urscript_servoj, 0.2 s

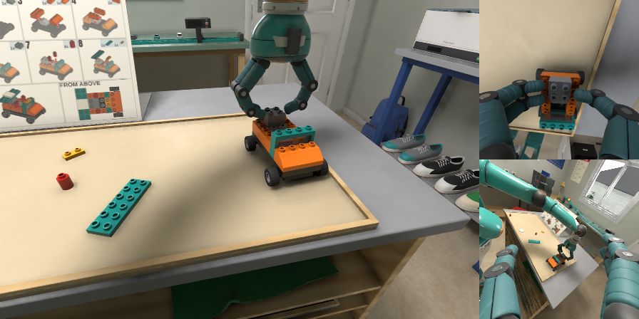R joints 11 56 53 139 124 -74 53, 290 -242 407, 45 86 -23, 84 -33 43, 126, tips 0 -75 146, 12 74 147, -12 74 147. L joints 96 15 -79 47 -90 84 -17, 563 -17 74, -2 2 -100, 38 -92 -2, 39, tips 0 29 130, 12 -27 130, -12 -27 131. Torso joints 472. Base. Head 5 35. Camera 195 8 239, 81 7 -58, 9 -100 0
servoj([0.1866, 0.9827, 0.9164, 2.4178, 2.1592, -1.2845, 0.9168]) # right
rq_move(0) # right
set_thumb([0.000, -0.075, 0.146]) # right
set_index([0.012, 0.074, 0.147]) # right
set_middle([-0.012, 0.074, 0.147]) # right
servoj([1.6747, 0.2692, -1.3720, 0.8138, -1.5765, 1.4587, -0.2988]) # left
rq_move(176) # left
set_thumb([0.000, 0.029, 0.130]) # left
set_index([0.012, -0.027, 0.130]) # left
set_middle([-0.012, -0.027, 0.131]) # left
set_torso([0.472])
set_base([0.000, 0.000, 0.0000])
set_head([0.0897, 0.6193])

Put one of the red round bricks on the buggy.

servoj([1.7016, 0.2883, -1.3603, 0.8374, -1.5628, 1.4869, -0.2880]) # left
rq_move(177) # left
set_middle([-0.012, -0.027, 0.130]) # left
